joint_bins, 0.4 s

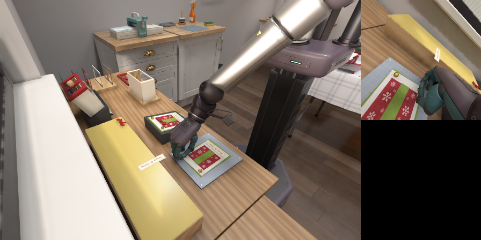R joints -31 76 -39 100 -33 -34 68, 581 8 8, 1 0 -100, 100 -3 1, 0, tips 17 39 105, 20 50 106, 6 44 72, -10 40 64, -21 39 57. Torso joints 774. Base. Camera 855 337 486, -49 -63 -60, -79 62 0

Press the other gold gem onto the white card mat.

128 119 127 133 119 130 130 1 128 128 128 128 128 128 128 128 124 128 128 125 128 129 126 128 128 128 128
